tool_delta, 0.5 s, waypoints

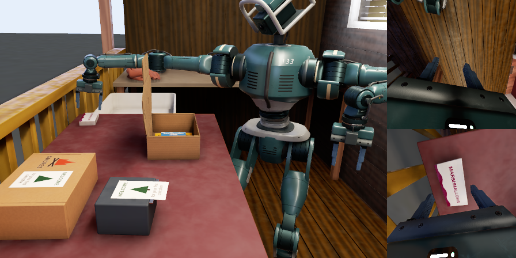R -487 404 1467, -13 99 -1, 98 13 14, 88. L 479 423 909, -1 100 -1, 90 0 -44, 59. Base. Camera 476, 0 33 94, 100 -1 0

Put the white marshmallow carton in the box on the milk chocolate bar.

R494501516 L500500501500500500500 B500500500
